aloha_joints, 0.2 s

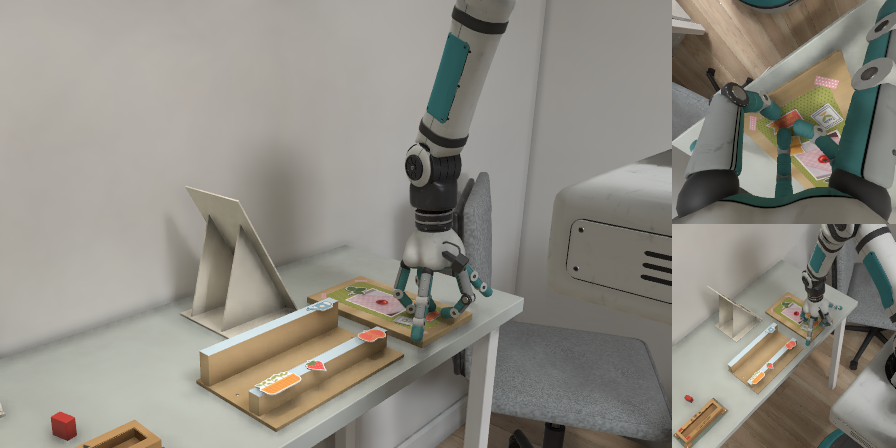R joints 21 55 103 -6 26 -18, 506 -187 20, -8 -2 -100, 100 4 -8, 22, tips 0 -19 133, 113 -37 129, 11 16 133, -11 15 133, -112 -36 130. Torso joints 777. Base. Camera -10 630 451, 65 -71 -28, -74 -68 2
[0.374, 0.966, 1.791, -0.110, 0.455, -0.315, 0.14, 0.000, -0.019, 0.133, 0.113, -0.037, 0.129, 0.011, 0.016, 0.133, -0.011, 0.015, 0.133, -0.112, -0.036, 0.130, 0.777, 0.000, 0.000, 0.000]

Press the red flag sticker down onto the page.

[0.384, 0.967, 1.795, -0.045, 0.472, -0.387, 0.14, 0.000, -0.019, 0.133, 0.113, -0.037, 0.129, 0.011, 0.015, 0.133, -0.011, 0.015, 0.133, -0.113, -0.037, 0.128, 0.777, 0.000, 0.000, 0.000]
